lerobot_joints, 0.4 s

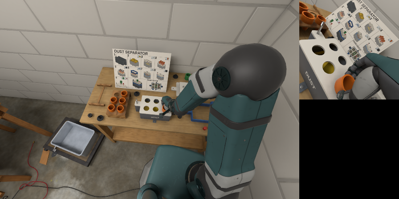R joints -34 24 143 -24 0, 387 235 122, 0 0 -100, 83 56 0, 38, tips 15 20 124, 21 72 125, 4 74 125. Torso joints 709. Base. Head 21 58. Camera 5 197 826, 49 19 -85, 35 -94 0
{"j1.pos": -33.6, "j2.pos": 24.1, "j3.pos": 143.0, "j4.pos": -24.2, "j5.pos": -0.1, "grip.pos": 40, "thumb_x.pos": 15.1, "thumb_y.pos": 20.0, "thumb_z.pos": 124.4, "index_x.pos": 21.1, "index_y.pos": 71.9, "index_z.pos": 125.1, "middle_x.pos": 3.9, "middle_y.pos": 74.2, "middle_z.pos": 125.2, "t1.pos": 709.0, "forward.pos": 0.0, "left.pos": 0.0, "turn_left.pos": 0.0, "pan.pos": 20.6, "tilt.pos": 58.3}

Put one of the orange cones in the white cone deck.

{"j1.pos": -33.5, "j2.pos": 24.9, "j3.pos": 142.9, "j4.pos": -24.9, "j5.pos": -0.3, "grip.pos": 49, "thumb_x.pos": 15.6, "thumb_y.pos": 13.9, "thumb_z.pos": 124.7, "index_x.pos": 21.4, "index_y.pos": 77.7, "index_z.pos": 125.4, "middle_x.pos": 3.9, "middle_y.pos": 79.8, "middle_z.pos": 125.4, "t1.pos": 709.0, "forward.pos": 0.0, "left.pos": 0.0, "turn_left.pos": 0.0, "pan.pos": 20.6, "tilt.pos": 58.3}
